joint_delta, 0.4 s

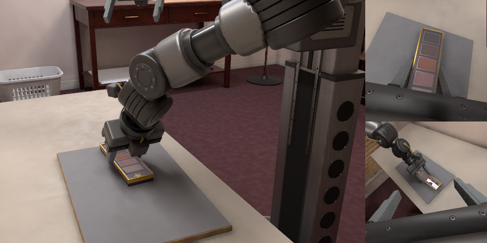R joints 94 37 -73 143 -66 -21 -39, 442 -57 306, 42 65 -63, 81 -58 -5, 110. L joints 86 36 -117 98 -26 10 -115, 526 119 37, 3 -62 -78, -100 -6 0, 53. Torso joints 695. Camera 741 890 427, -39 -85 -37, -91 41 1

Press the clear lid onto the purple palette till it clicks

L499499499499499499500515
